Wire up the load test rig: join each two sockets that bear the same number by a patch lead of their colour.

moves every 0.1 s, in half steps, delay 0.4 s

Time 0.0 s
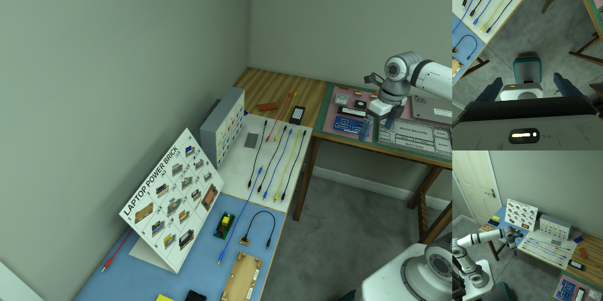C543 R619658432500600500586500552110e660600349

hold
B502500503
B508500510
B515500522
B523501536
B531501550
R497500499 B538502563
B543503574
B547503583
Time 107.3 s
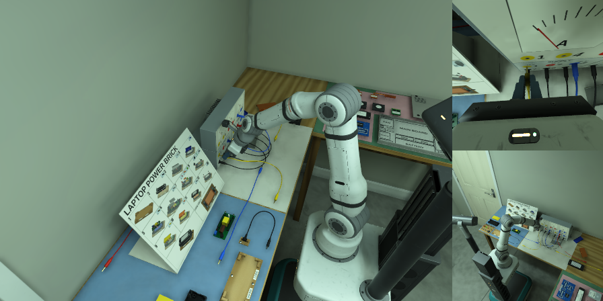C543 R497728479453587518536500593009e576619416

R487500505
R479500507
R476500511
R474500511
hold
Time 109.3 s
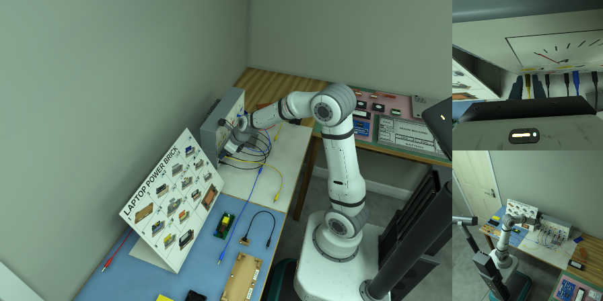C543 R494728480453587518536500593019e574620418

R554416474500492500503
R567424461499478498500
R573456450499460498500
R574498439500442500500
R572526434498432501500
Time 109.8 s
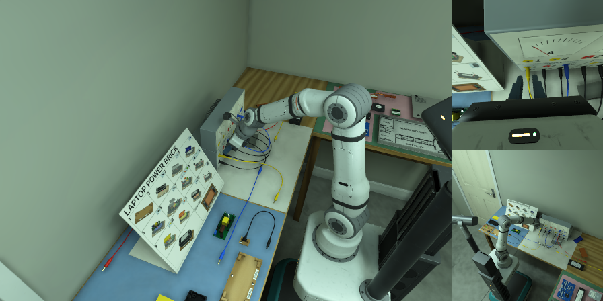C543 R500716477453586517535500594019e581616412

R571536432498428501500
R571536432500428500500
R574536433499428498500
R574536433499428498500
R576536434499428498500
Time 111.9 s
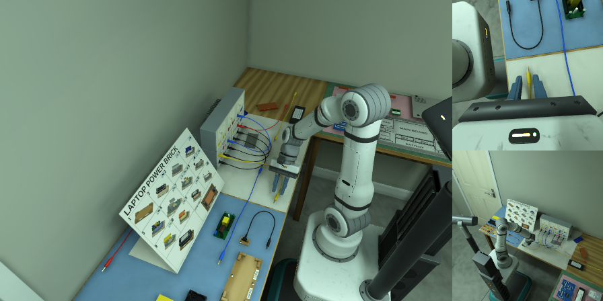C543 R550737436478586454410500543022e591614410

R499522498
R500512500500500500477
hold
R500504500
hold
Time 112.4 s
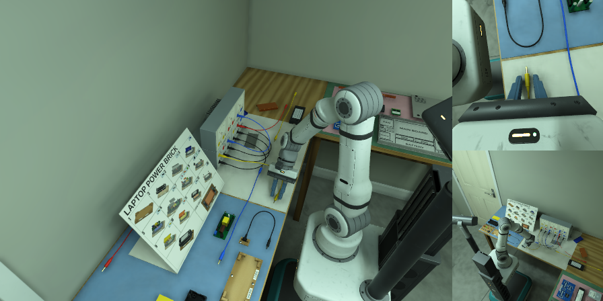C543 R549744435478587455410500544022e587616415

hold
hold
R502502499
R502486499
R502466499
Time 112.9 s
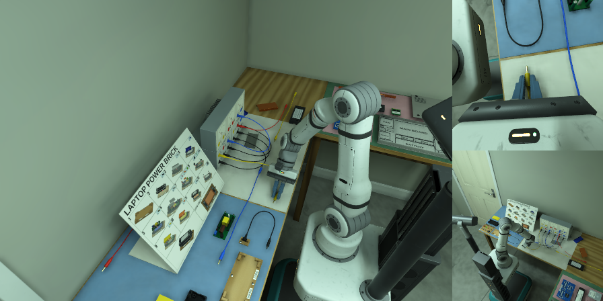C543 R549744435478587455410500544010e587616415

R498438501500504500500
R492418507500512500500
R479404518500528500500
R465400532498544501500
R450406545498558501500
R441418555500566500500
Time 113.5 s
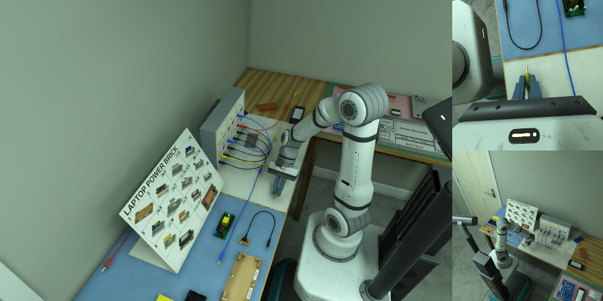C543 R549737435478587456411500545009e591614409

R435442562501570502500
R430462566501572502500
R428478571501572502500
R426486571501570502500
R426490573501570502500
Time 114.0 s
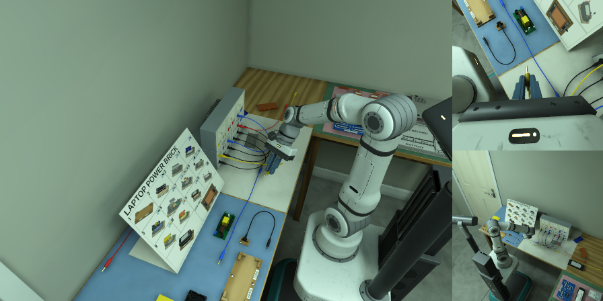C543 R539713444462587469437500578009e599612393

R425492576500570500500
R427498575500566500500
R430508570503556501500
R443528548503536501500
R459542528
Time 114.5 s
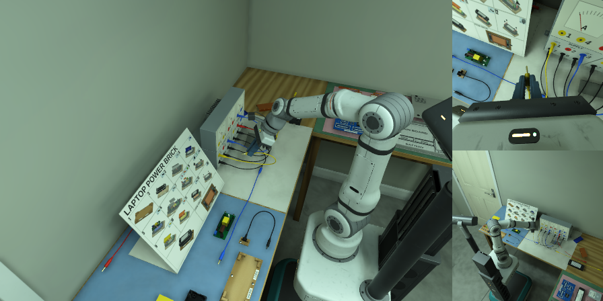C543 R520706463450587498497500600009e597613396

R473536514500504500500
R482520509
R491506503
hold
hold
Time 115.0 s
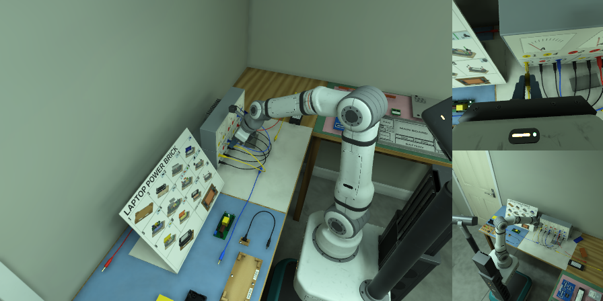C543 R503710477454587519537500593009e586614406

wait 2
R498500501500498500500
R494500502500494500500
R492500503
R492500503
R491498503
R491500505
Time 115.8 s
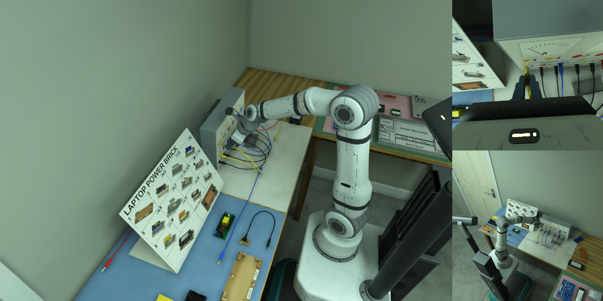C543 R500713478453587518537500593009e583615409

R491500505
R491500503
R491500503
R491500503
R492500501
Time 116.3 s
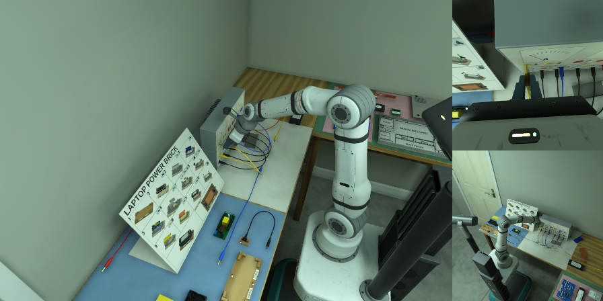C543 R498713479453587518535500594009e582616410

hold
hold
R487500505
R477500508
R474500509
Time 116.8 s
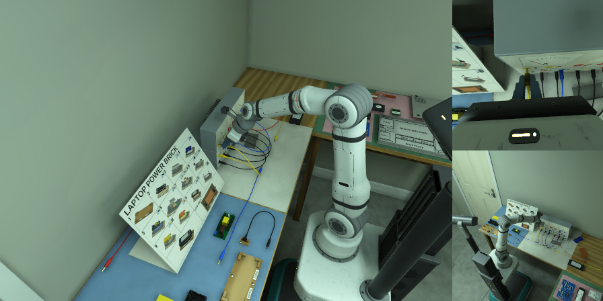C543 R497713480454587518535500594009e581616411

R474500509
R474500509
hold
R489500504
R494500502
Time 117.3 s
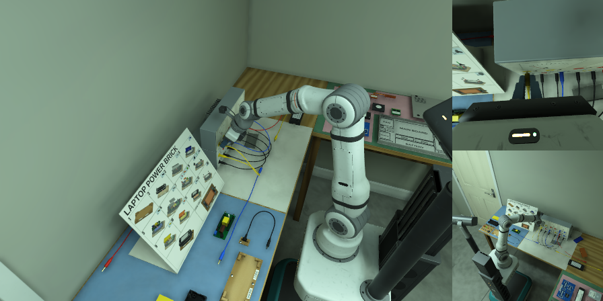C543 R495713481454587517535500594009e578617413

R496500501
hold
R496500501501498502500
hold
hold
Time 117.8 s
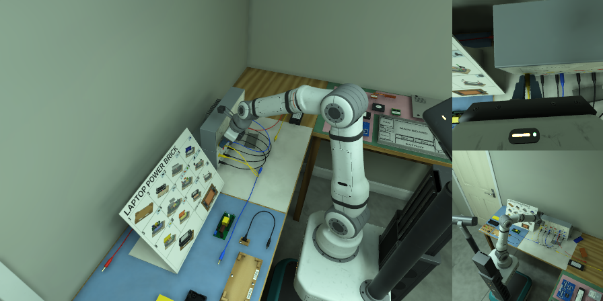C543 R494713481454587517535500594009e579617413

R500500500500500500500
hold
hold
hold
R500500500500500500512
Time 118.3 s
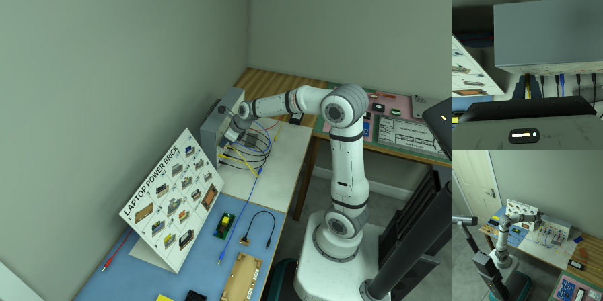C543 R494713481454587517535500594009e579617413

hold
hold
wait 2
R506488498
R512472492501500502514
R523454470
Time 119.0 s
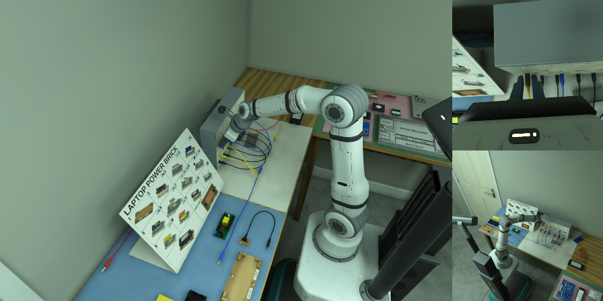C543 R494713481454587517535500594021e579617413

R534444445501502502500
R537454412500504500500
R530474389500506500500
R524486379501506502500
R524488377501506502500
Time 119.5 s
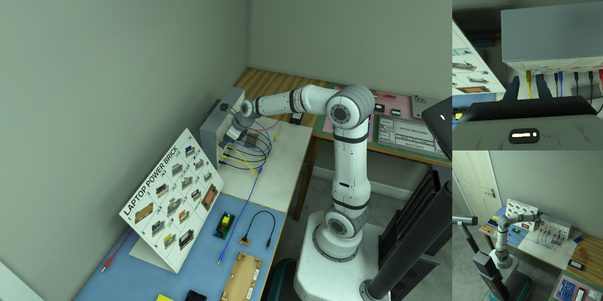C543 R497708478453587518535500594035e583615409

R524490377501506502500
R521490376501506502500
R512492374499506503500
R505494373499506503500
R491498374501508502500
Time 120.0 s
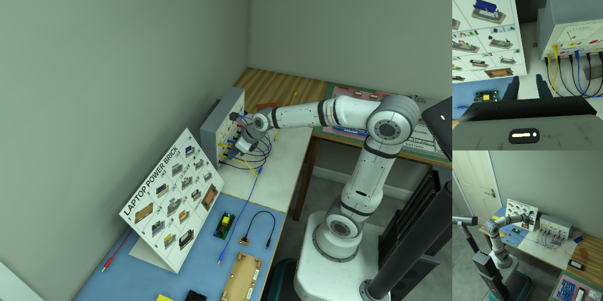C543 R505700450453586521540499592035e603612390

R481500375501510502500
R467504378499510504500
R455506380499512504500
R445508382501512504500
R438512386501512504500
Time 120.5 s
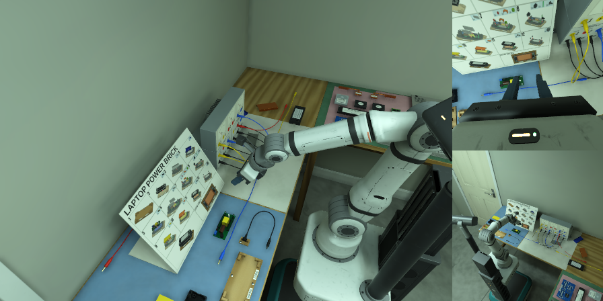C543 R508698417453584525546499589035e621615388

R435514390501512504500
R433514390501512504500
R430514389502512506500
R433512390502512506500
R434512392503512503500
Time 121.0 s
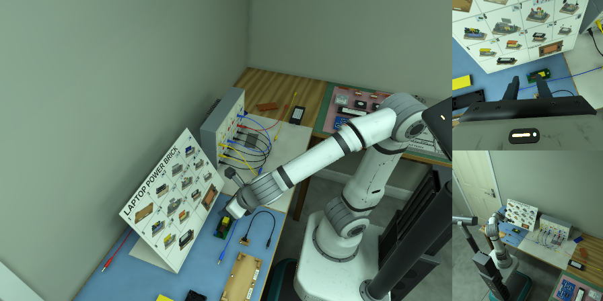C543 R497700386453582532556500583035e605613393

R432514395503512503500
R424518402504514505500
R416522413504514505500
R400528440504516505500
R389534470504516505500
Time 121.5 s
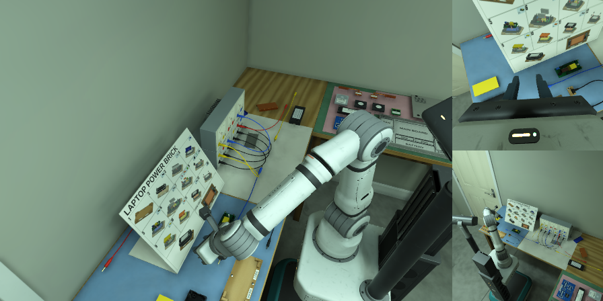C543 R479703357454579540565499576035e577616378

R385540505504516505500
R388540532504514505500
R390540550504514505500
R391538556503514503500
R393540558503512503500
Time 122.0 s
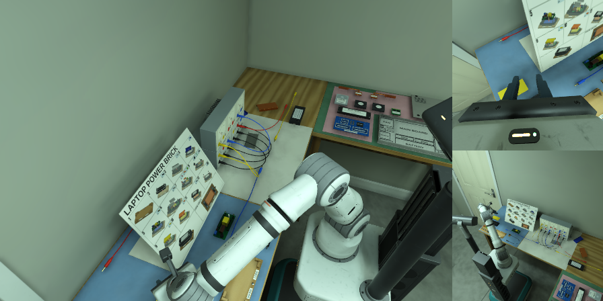C543 R452711337459576550577499564035e546636356

R399540557503512503500
R416536551503510503500
R435530543
R447526536501504502500
R453526534501504502500
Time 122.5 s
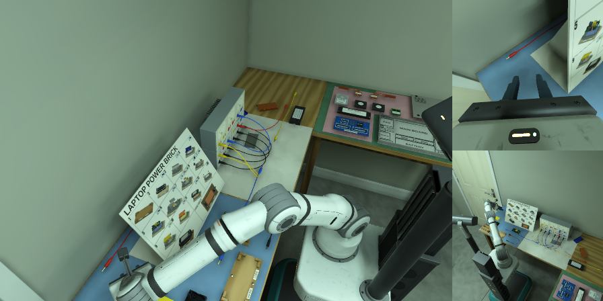C543 R426721348464573557584499554035e528653355

R454532531
R458530532501502502500
R463526528
R470524522500502500500
R481514513
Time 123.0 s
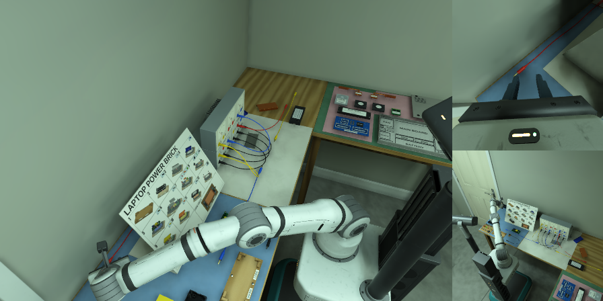C543 R409730358467572560587500549035e514674357

R491506505
hold
hold
hold
R499512503
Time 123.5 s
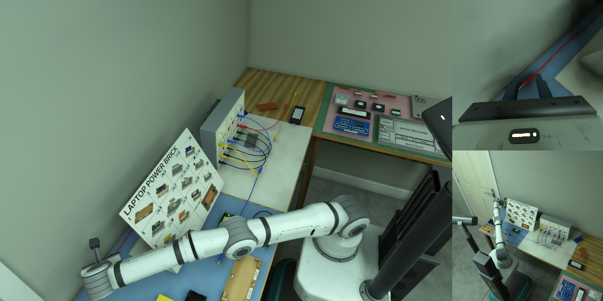C543 R400737365468572561588500547035e507694360

R496524506
R496532508501502502500
R498532505
R500522500500500500500
R500512500
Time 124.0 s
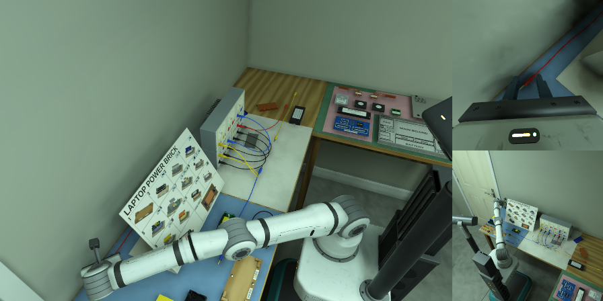C543 R399739365467572561588500547035e506695360

R500504500
hold
hold
R500502500500500500464
hold
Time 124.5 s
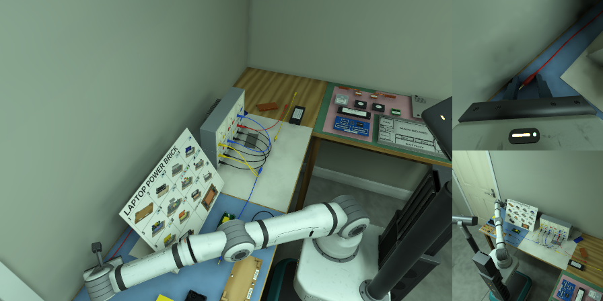C543 R399744366467572562588500547035e506697360

hold
hold
hold
hold
hold
hold
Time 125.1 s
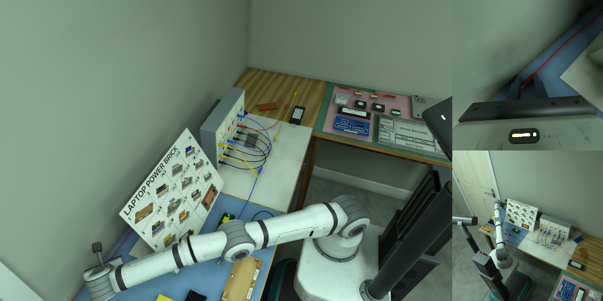C543 R399744366467572562588500547020e506697360

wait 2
R501486497
R506468494503498501500
R509450488
R512442487505496502500
R510436488506494504500
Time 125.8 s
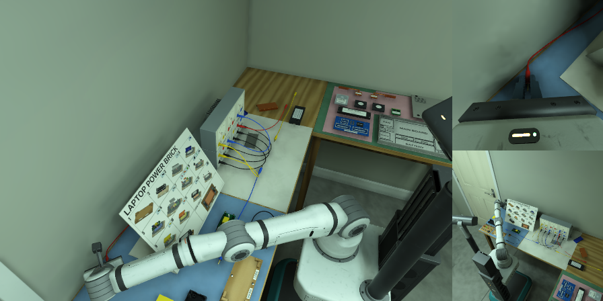C543 R399744366467572562588500547010e506696360

R514426485508492504500
R515412482510488505500
R515400478513482508500
R515390478512480509500
R514388480512478509500
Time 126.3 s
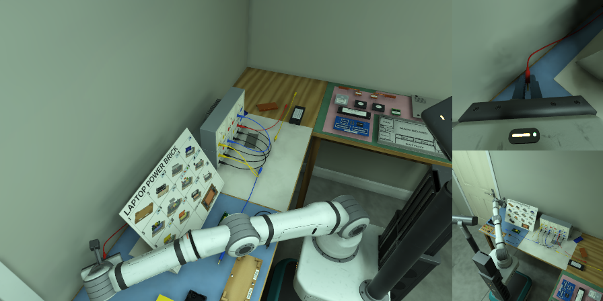C543 R401732363464569563587500549010e509685359

R509392484512476509500
R510388486509474507500
R509388488506472506500
R505388490506470506500
R503390490505470507500
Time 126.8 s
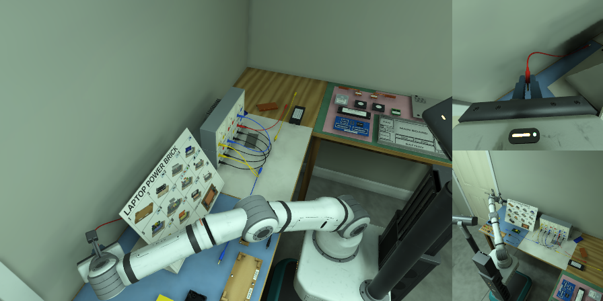C543 R405705358450559563578500563009e520663358

R504388492505470507500
R504388492505470509500
R503388490505470509500
R503388490503468508500
R503390490503468508500
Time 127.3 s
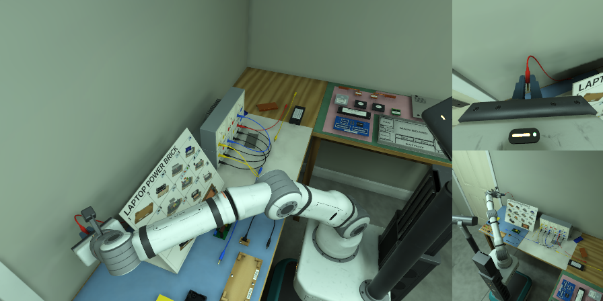C543 R406676354431552551559500581009e532645362

R505392492503470508500
R504402492503474508500
R502424495502480506500
R502450495501486504500
R501474497501492502500
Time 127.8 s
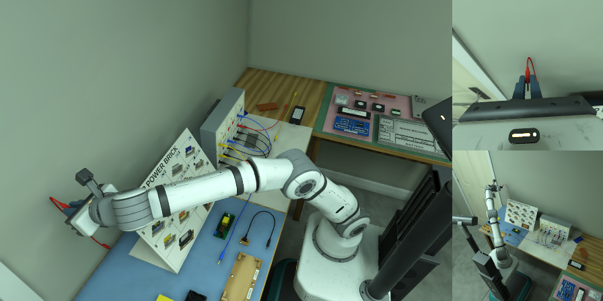C543 R407646352416545530534500594009e542634369

hold
hold
hold
hold
hold
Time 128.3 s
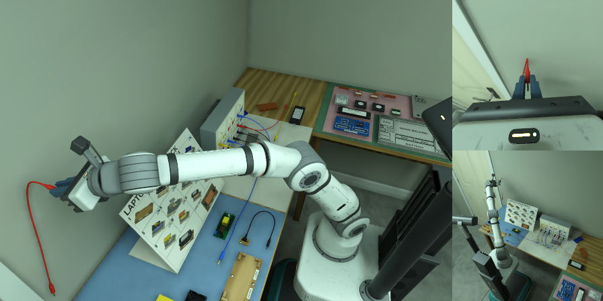C543 R408628351410541516518500598009e545631372

hold
hold
hold
hold
hold
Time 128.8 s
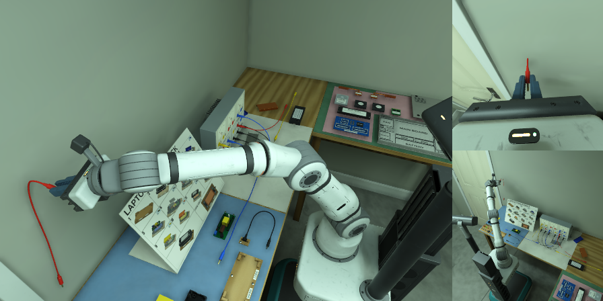C543 R408628351410541516518500598009e545631372

hold
hold
hold
hold
hold
